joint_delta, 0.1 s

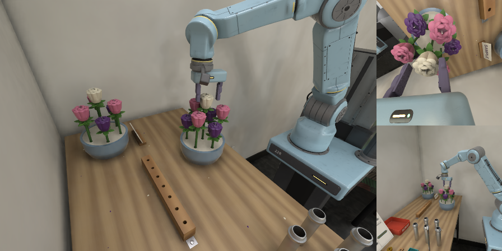R joints -2 28 -36 87 -4 84 46, 547 -180 240, 2 5 -100, 96 -29 1, 58. Torso joints 504. Base. Camera 870 260 482, -45 -71 -54, -85 52 3

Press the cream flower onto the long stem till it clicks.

R501501500494497506499500 B500500500
